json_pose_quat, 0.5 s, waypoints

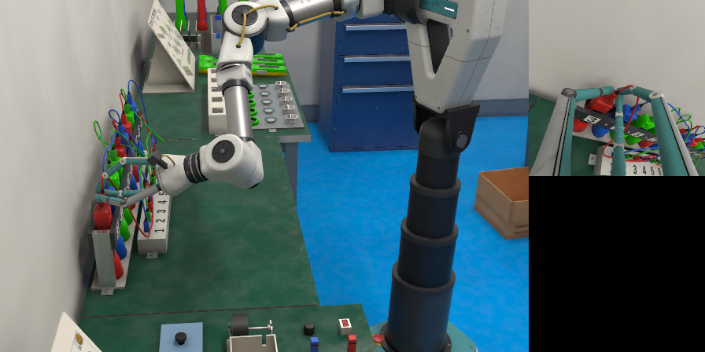R 785 -119 205, 75 -56 -34, -53 -83 17, 3, tips 0 -12 198, 4 3 198, -1 7 197. Base. Camera 1041 1111 863, -41 -79 -45, -89 46 0
{"arm": {"position": [0.785, -0.119, 0.205], "rotation": [0.229, 0.799, -0.184, 0.525], "gripper": 0.003, "thumb": [0.000, -0.012, 0.198], "index": [0.004, 0.003, 0.198], "middle": [-0.001, 0.007, 0.197]}, "base": [0.000, 0.000, 0.000]}

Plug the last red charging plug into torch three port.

{"arm": {"position": [0.788, -0.119, 0.190], "rotation": [0.237, 0.816, -0.175, 0.498], "gripper": 0.054, "thumb": [0.000, 0.021, 0.183], "index": [-0.036, -0.021, 0.172], "middle": [0.034, -0.019, 0.173]}}
